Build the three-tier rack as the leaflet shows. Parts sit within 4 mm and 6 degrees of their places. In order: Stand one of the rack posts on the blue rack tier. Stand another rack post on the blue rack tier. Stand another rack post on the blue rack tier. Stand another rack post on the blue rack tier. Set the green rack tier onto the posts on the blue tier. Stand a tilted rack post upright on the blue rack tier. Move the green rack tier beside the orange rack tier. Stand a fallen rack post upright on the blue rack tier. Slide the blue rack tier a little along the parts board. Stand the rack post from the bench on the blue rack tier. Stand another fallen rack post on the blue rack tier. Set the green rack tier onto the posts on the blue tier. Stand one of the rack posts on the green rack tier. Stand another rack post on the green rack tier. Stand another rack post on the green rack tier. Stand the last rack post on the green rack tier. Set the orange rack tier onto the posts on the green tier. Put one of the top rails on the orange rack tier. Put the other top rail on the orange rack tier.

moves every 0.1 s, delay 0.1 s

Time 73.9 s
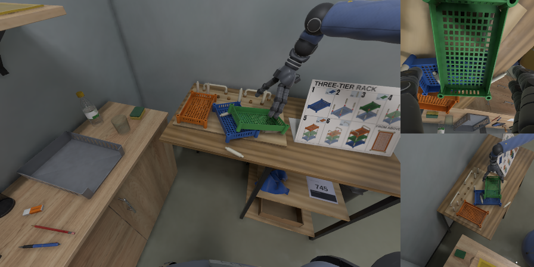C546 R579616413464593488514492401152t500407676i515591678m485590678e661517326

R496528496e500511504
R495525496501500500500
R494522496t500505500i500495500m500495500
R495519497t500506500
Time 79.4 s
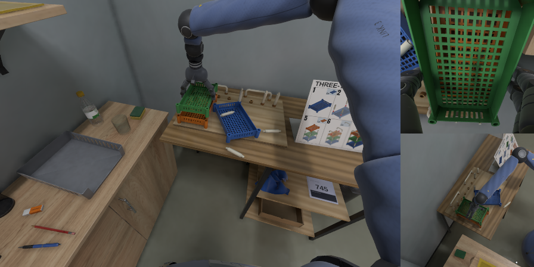C546 R498624443505598517403500525146t500415677i515583679m485583679e579508368

hold
R499503499500501500500
R499508498500503501500
R499509497
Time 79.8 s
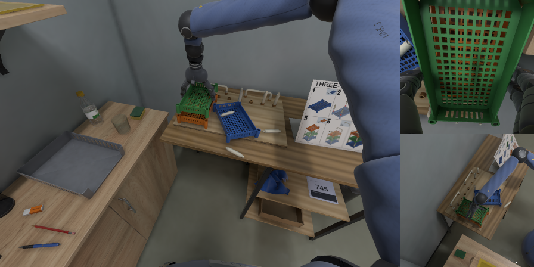C546 R498625443504598517403500526146t500415677i515583679m485583679e579508369

R499507498
R499505499
R499505499
hold
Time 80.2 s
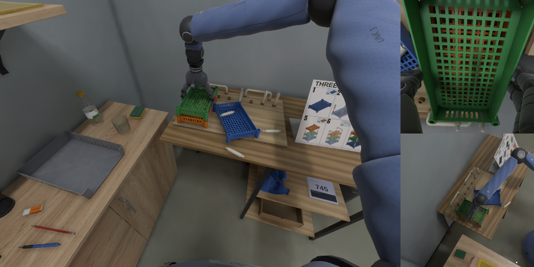C546 R498629443504599517404499527146t500415677i515583679m485583679e580511369

R499500498
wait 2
Rt500516504i500487503m500487503
Rt500505501i500496501m500495501
R499498499t500499500i500501500m500501500
Rt500498500i500502500m500502500
Rt500497501i500503501m500503501
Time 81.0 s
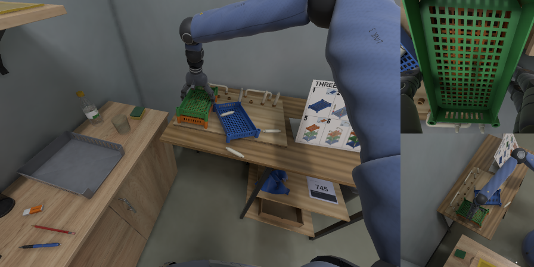C546 R497630443504598517404499527150t500413676i515585678m485585678e580512370

Rt500497501i500504501m500504501
Rt500496500i500504500m500503500
R499499499t500498500m500502500
hold
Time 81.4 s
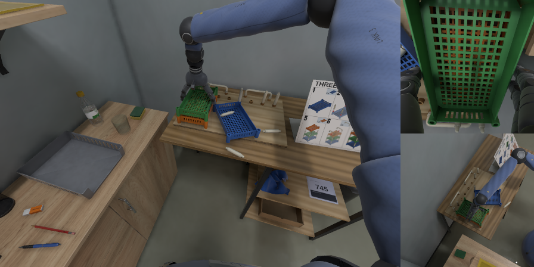C546 R497630443504599517404499527152t500408677i515590678m485590679e580512370

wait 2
R499488499
R499477499
R499464499e498481494
R500457498500499500500e498478493
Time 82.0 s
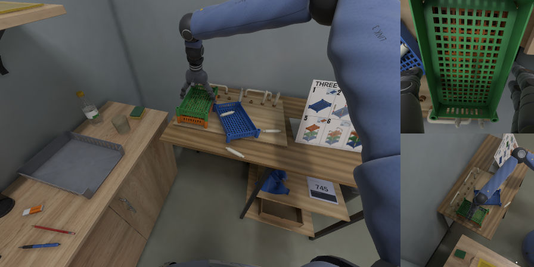C546 R497625443504598517404499527152t500408677i515590678m485590679e580510369

R503457498500495499500e502477491
R507464497500490499500t500504500i500496500m500496500
R511479497499486499500t500512500i500488500m500488500
R514493496498483498500
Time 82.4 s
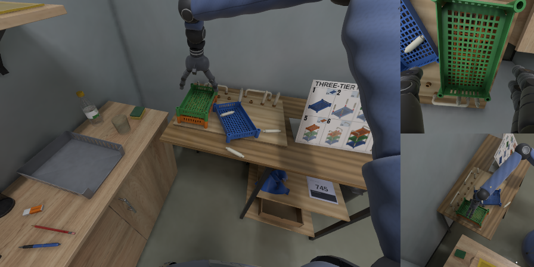C546 R499609443503598517402500520152t500409677i515589679m485589679e582499365

R514500496498481498500t500510499i500490499m500490499
R513500495499481499500t500507499i500490499m500491499
R514499494499482499500t500507499i500489499m500490499e514496495
R514498494499482498500t500506500i500488500m500489500
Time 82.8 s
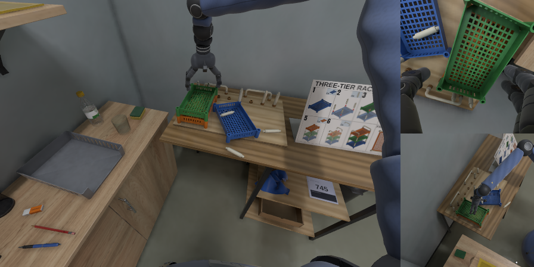C546 R505608441501599516400502493129t500423677i515574678m485574678e589497362

R514498495499481498500t500507500i500488500m500488500
R514499496499481499500t500507500i500487500m500488500
R514500495498482499500t500508500i500488500m500488500
R514499495498482498500t500508500i500488500m500488500
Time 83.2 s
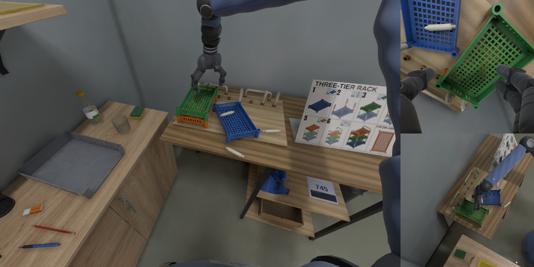C546 R512607440499599515406504465106t500431677i515559678m485560678e595494360

R513499495499481498500t500509500i500488500m500488500e507495496
R513499495499481498500t500509500i500488500m500488500e508495495
R513498495499482499500t500510500i500488500m500488500e508496495
R514499495499482499500t500510500i500488500m500488500
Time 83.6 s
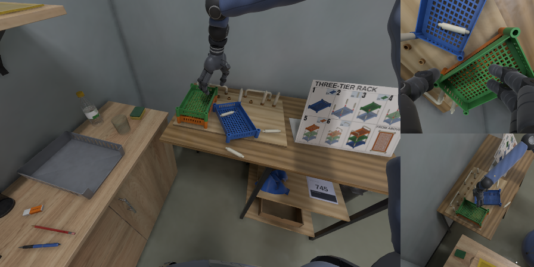C546 R518608438497599512420505440082t500441677i515545678m485546678e599491357

R514499496499481499500t500511500i500488500m500488500
R514499496499481498500t500512500i500488500m500488500
R513499495499482498500t500512500i500495500m500494500
R513498495498482498500t500512500i500495500m500495500e509504499
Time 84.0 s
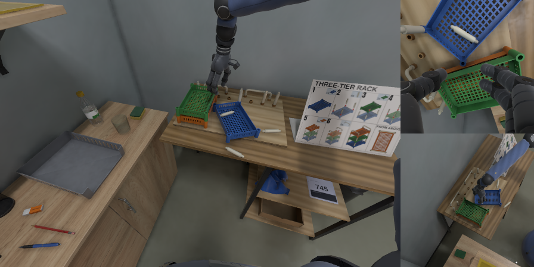C546 R524608436496599510439505421055t500454677i515531678m485532678e603489354

R514499495498482498500t500512500i500497500m500496500e512510501
R514500495499481499500t500508500i500500501m500499500
R513500495499481499500t500505499i500494499m500494499
R513498495499481498500t500503500i500499500m500499500
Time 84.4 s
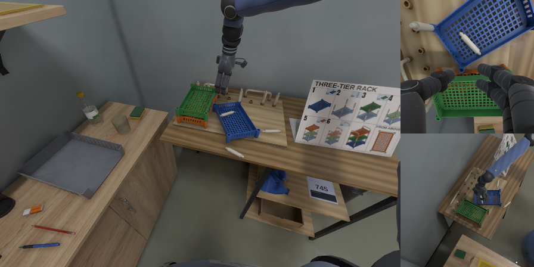C546 R530609435496600507464505407036t500468677i515527678m485527678e608490353

R513498495499482498500t500505499i500495499m500496499e507507500
R513499495499482498500t500512497i500492498m500492498e510511501
R512504496499482498500t500501500i500499500m500499500
R509508496499483499500t500498501i500504501m500503501
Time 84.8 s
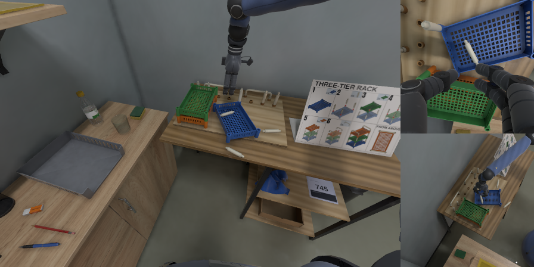C546 R537608433497600504491504400025t500475675i515522677m485523677e612491352

R506514497498484499500
R504519498499486498500e500516508
R501525498499487498500e501525512
R500529498499487499500e500524511
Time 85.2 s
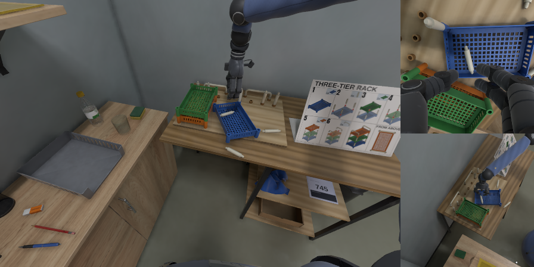C546 R540615432498600502515502401030t500473676i515525678m485525678e612494353

R500530499500487499500
R499529499500487499500
R499523499500490499500e498521510
R498516499500493500500e503525509
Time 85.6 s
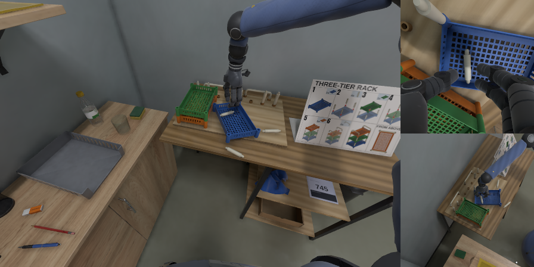C546 R540628432500600500534500406030t500473676i515526678m485525678e611501357

R499509499500496500500e503519506
hold
R499498498
hold
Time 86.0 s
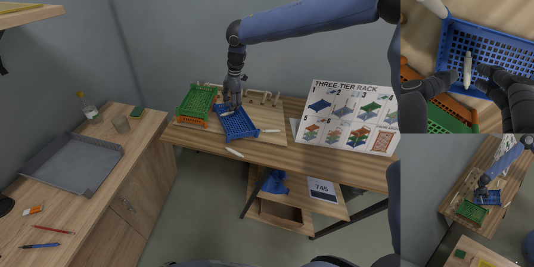C546 R540633432500600500541500409030t500473676i515526678m485525678e612508359

R499499499
R500506499
R500512499500499499500
R500513499
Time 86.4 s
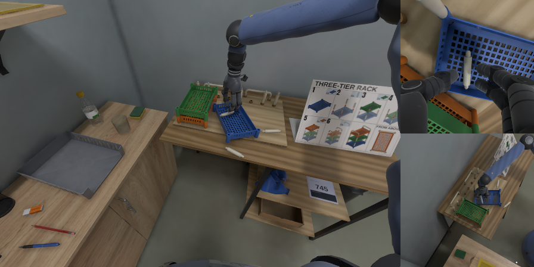C546 R540634432500600500541500409030t500473676i515526678m485525678e612508359

R499511499
R499510498
R499510498
R499509499
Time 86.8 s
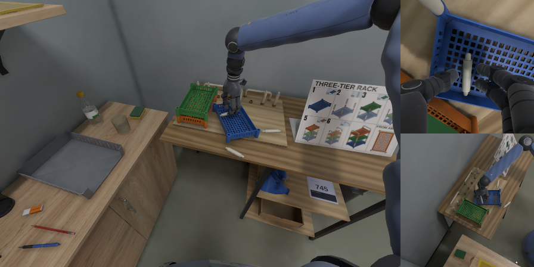C546 R540640432501600500541500409030t500473676i515526678m485525678e612511360

R499508499
R499505499
hold
hold
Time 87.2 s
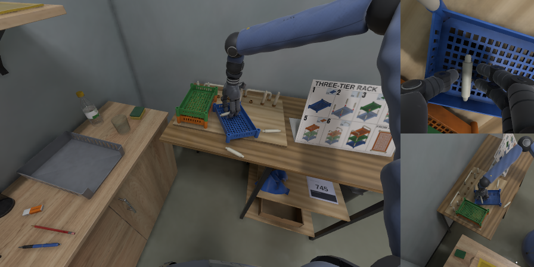C546 R540644432501600500541500409030t500473676i515526678m485525678e612514361

Rt500503500i500495500m500496500
Rt500511500i500488500m500488500
Rt500511500i500488500
Rt500501500i500498500m500499500
Rt500503498i500497498m500498498
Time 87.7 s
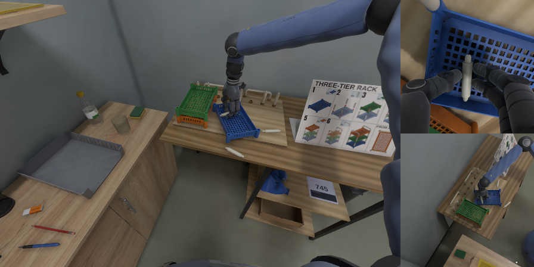C546 R540644432501600500541500409014t500480677i515517679m485517678e612514361

Rt500506497i500495497m500496497
Rm500494498
Rt500506498
hold
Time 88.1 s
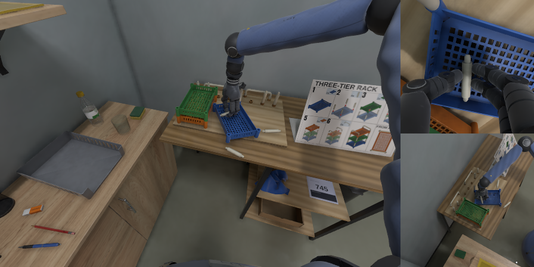C546 R540644432501600500541500409013t500481676i515516677m485517677e612514361

hold
R499495499t500506498
R499492499
R499490499
